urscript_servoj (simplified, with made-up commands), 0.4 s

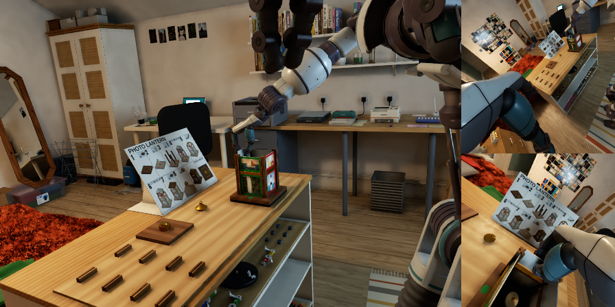R joints 38 99 -62 113 36 -33 73, 494 -637 192, 4 -4 -100, 94 -33 5, 0, tips 21 50 153, 33 67 154, 10 66 154. L joints 90 127 -56 135 133 -72 -33, 247 454 571, 0 0 -100, -71 70 0, 119, tips 22 14 152, 30 -130 154, 6 -130 154. Torso joints 558. Base. Camera 294 758 568, 17 -95 -25, -98 -16 -8
right: servoj([0.6581, 1.7229, -1.0763, 1.9669, 0.6297, -0.5739, 1.2685])
right: rq_move(255)
right: set_thumb([0.021, 0.050, 0.153])
right: set_index([0.033, 0.067, 0.154])
right: set_middle([0.010, 0.066, 0.154])
left: servoj([1.5630, 2.2142, -0.9754, 2.3584, 2.3127, -1.2593, -0.5688])
left: rq_move(0)
left: set_thumb([0.022, 0.014, 0.152])
left: set_index([0.030, -0.130, 0.154])
left: set_middle([0.006, -0.130, 0.154])
set_torso([0.558])
set_base([0.000, 0.000, 0.0000])

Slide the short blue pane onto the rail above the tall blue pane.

right: servoj([0.6509, 1.6986, -1.0931, 1.9474, 0.5873, -0.5659, 1.2972])
right: set_thumb([0.023, 0.069, 0.145])
right: set_index([0.032, 0.057, 0.150])
right: set_middle([0.008, 0.054, 0.147])
left: servoj([1.5624, 2.2137, -0.9748, 2.3585, 2.3121, -1.2594, -0.5679])
